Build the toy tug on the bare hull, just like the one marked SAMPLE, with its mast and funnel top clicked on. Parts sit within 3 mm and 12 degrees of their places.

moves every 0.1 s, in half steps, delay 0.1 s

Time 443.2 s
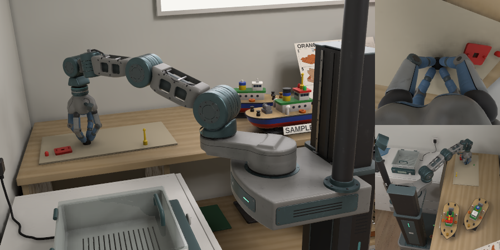C519 R399628612500600500403500524018t500481658i519500658m500518658r482500658e462562576

Rt500506500i494500500m500494500r506500500
Rt500507500i494500500m500494500r506500500
Rt500502499i498500499m500498499r502500499
Rt500505497i493500496m500493496r507500496
Rt500508495i489500494m500489494r511500494
Rt500510494i486500492m500486492r514500492
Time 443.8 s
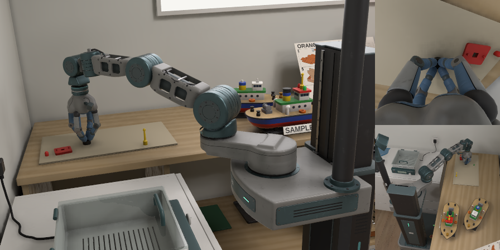C519 R399627612500600500403500524011t500485658i515500658m500515658r485500658e462562576

hold
hold
R507488504t500510495
R518472510500502500500
R543460521500508500500
R568458531500512500500
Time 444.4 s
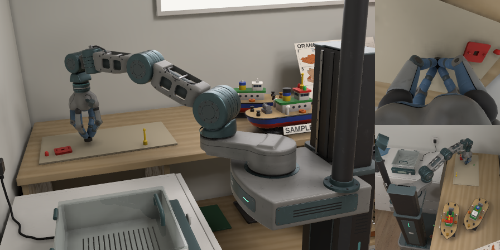C519 R402624614500600500403500525011t500485658i515500658m500515658r485500658e463559576

R590456540500514500500
R602456547498516499500
R607458550498518499500
R609460551498518499500
R611460552501520498500
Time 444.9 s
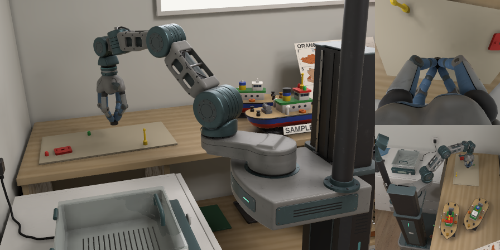C519 R427613625499600500408499539011t500485658i515500658m500515658r485500658e480540578

R611462552501520498500
R611466552498522499500
R611468552498522499500
R611468552499522497500
R612468550499524497500
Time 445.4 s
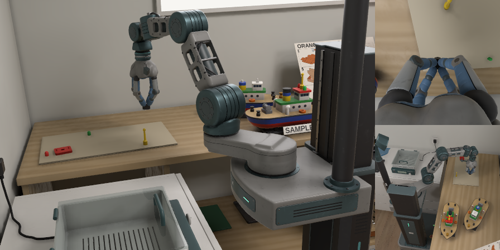C519 R457603640499600500418499557011t500485658i515500658m500515658r485500658e497531580

R611470552500524500500
R612472553500524500500
R611472552499524497500
R611474552499526497500
R611476552500526500500
